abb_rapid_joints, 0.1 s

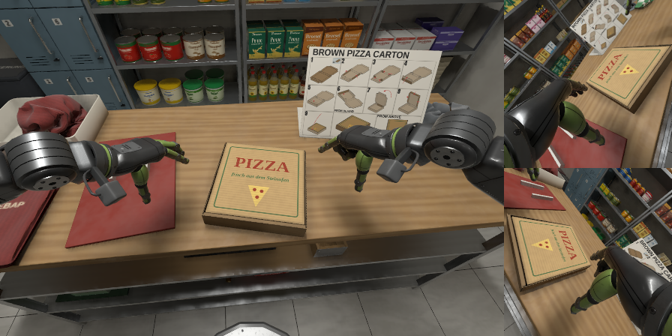R joints 46 64 -40 127 65 -63 21, 446 -198 185, 14 9 -99, 82 55 17, 72, tips 15 -13 123, 15 106 124, 6 43 74, -10 40 66, -21 39 60. L joints 72 74 -76 133 61 -48 32, 423 191 174, 16 -11 -98, -81 55 -19, 96, tips 15 12 123, 21 -106 124, 4 -106 126, -13 -107 121, -28 -104 102. Torso joints 430. Base. Head 0 49. Camera 100 0 577, 66 0 -75, 0 -100 0
T_ROB_R: MoveAbsJ [46.1,64.3,-40.3,127.1,65.0,-63.3,20.7], vmax, fine, tool0;
T_ROB_R: g_MoveTo 72.3;
T_ROB_R: Set_thumb [15.3,-12.7,122.9];
T_ROB_R: Set_index [15.2,105.7,123.6];
T_ROB_R: Set_middle [6.4,43.4,74.3];
T_ROB_R: Set_ring [-9.8,40.4,65.8];
T_ROB_R: Set_little [-21.1,39.0,59.7];
T_ROB_L: MoveAbsJ [72.2,74.4,-75.6,132.8,60.9,-48.0,32.4], vmax, fine, tool0;
T_ROB_L: g_MoveTo 96.0;
T_ROB_L: Set_thumb [14.8,11.9,123.1];
T_ROB_L: Set_index [21.3,-106.1,124.1];
T_ROB_L: Set_middle [4.2,-106.2,125.5];
T_ROB_L: Set_ring [-12.6,-106.8,121.3];
T_ROB_L: Set_little [-28.0,-104.3,102.3];
Set_torso [430.4];
Set_base [0.0,0.0,0.0];
Set_head [-0.1,48.7];

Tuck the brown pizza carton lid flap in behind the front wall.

T_ROB_R: MoveAbsJ [45.2,65.8,-39.7,127.2,67.0,-61.7,19.0], vmax, fine, tool0;
T_ROB_R: g_MoveTo 72.4;
T_ROB_R: Set_thumb [15.2,-13.1,122.4];
T_ROB_R: Set_index [15.1,106.4,123.0];
T_ROB_R: Set_middle [6.4,43.4,74.4];
T_ROB_R: Set_ring [-9.8,40.3,64.9];
T_ROB_R: Set_little [-20.8,38.9,59.7];
T_ROB_L: MoveAbsJ [72.8,75.7,-75.4,131.5,64.9,-47.3,28.1], vmax, fine, tool0;
T_ROB_L: Set_thumb [14.9,12.0,123.4];
T_ROB_L: Set_index [21.6,-105.9,124.0];
T_ROB_L: Set_middle [4.0,-105.7,126.0];
T_ROB_L: Set_ring [-12.6,-107.1,121.4];
T_ROB_L: Set_little [-28.3,-104.1,102.6];
Set_base [0.0,0.1,0.0];
Set_head [0.0,48.6];
